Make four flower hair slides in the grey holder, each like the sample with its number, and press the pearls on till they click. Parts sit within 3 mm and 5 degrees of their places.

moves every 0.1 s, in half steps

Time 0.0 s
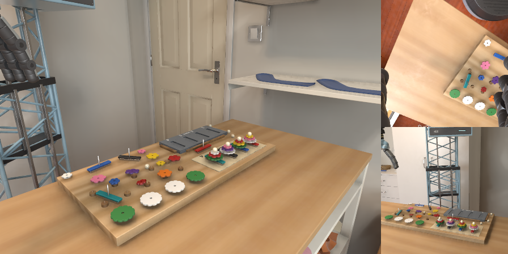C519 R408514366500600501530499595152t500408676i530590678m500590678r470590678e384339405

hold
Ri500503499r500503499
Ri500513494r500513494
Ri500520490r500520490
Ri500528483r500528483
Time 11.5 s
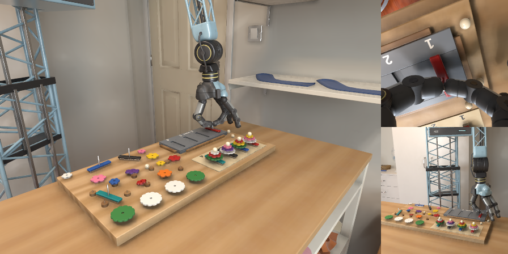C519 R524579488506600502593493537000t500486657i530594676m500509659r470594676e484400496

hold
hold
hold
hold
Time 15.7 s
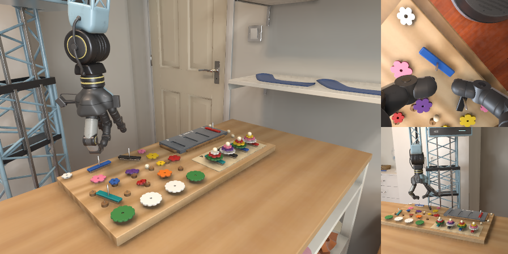C519 R438572420500600501500499600018t500478658i530625657m500519660r470625657e453388418

R486510489498494500500
R494506496
hold
hold
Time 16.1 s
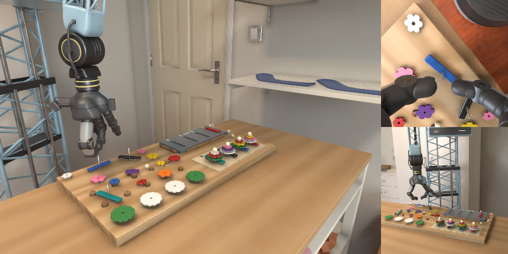C519 R436574418500600500498500600018t500478658i530625657m500519660r470625657e453390418

hold
R502504500
R502512498
R502520498
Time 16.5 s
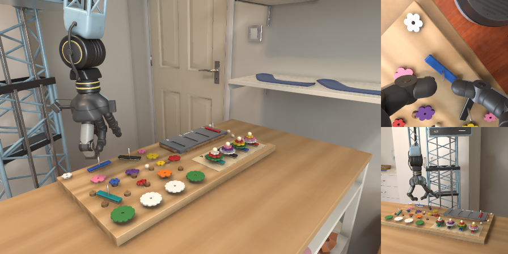C519 R436575418500600500498500600018t500478658i530625657m500519660r470625657e454391418

R502522500
R500522500
R500518500
R500514500
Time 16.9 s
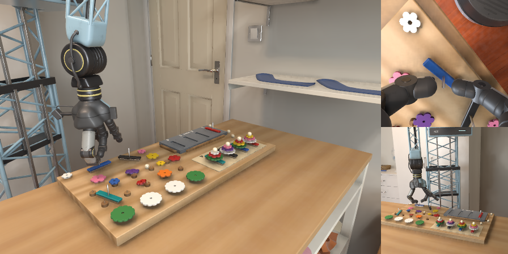C519 R437580418500600500498500600018t500478658i530625657m500519660r470625657e455396417

R500510500
hold
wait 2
Rt500504500m500497500
Rt500505500m500495500
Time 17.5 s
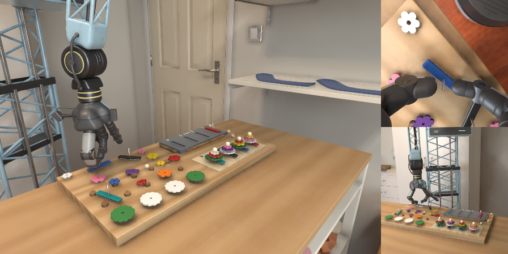C519 R437581418500600500498500600017t500479658i530625657m500519660r470625657e455397417

hold
Rt500504500m500495500
Rt500503500m500495500
Rt500503500m500495500
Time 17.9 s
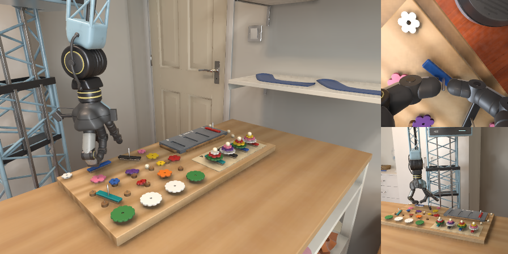C519 R437581418500600500498500600006t500484658i530625657m500513660r470625657e455397417

Rt500504500m500495500
Rt500504500m500495500
Rt500500499m500499499
Rt500501498i500498502m500497497r500498502
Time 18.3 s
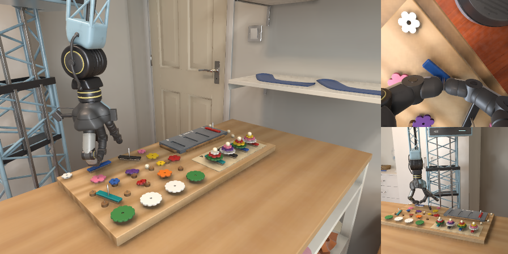C519 R437581418500600500498500600001t500485658i530625657m500510660r470625657e455397417

Rt500502498i500493506m500495496r500493506
Ri500491508r500491508
R500496500t500503499i500491507m500495498r500491507
R500488500i500491506r500491506
